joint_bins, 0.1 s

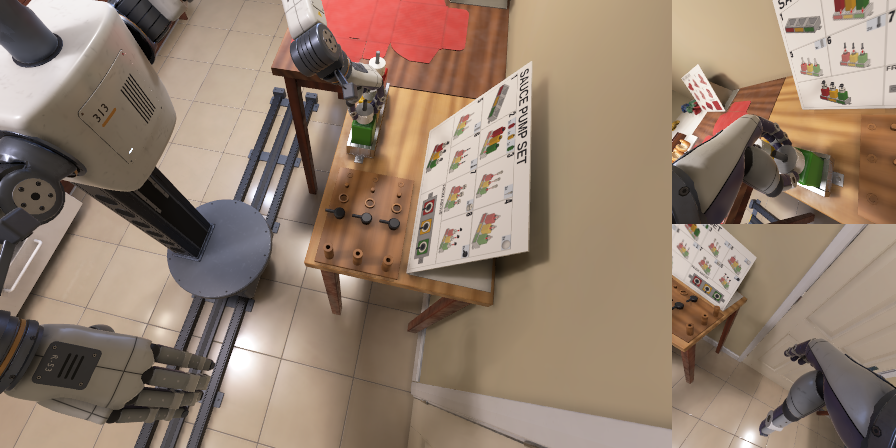R joints 17 111 13 114 105 -74 28, 431 -396 1193, 0 0 -100, 100 0 0, 96, tips 15 -12 123, 21 106 124, 4 106 125, -13 107 122, -28 104 102. L joints 121 37 -125 110 71 -80 114, 571 216 987, 3 -2 -100, -75 -67 -1, 36, tips 15 -19 124, 24 -70 126, 6 -70 125, -10 -40 61, -21 -40 54. Torso joints 655. Base. Camera 656 -356 1626, -12 38 -92, 97 23 -3

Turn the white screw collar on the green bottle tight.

128 128 128 128 128 128 128 255 128 128 128 128 128 128 128 128 128 128 128 128 128 128 128 129 142 127 131 125 155 85 55 128 128 128 128 128 128 128 128 128 128 128 127 128 127 127 128 128 128 128
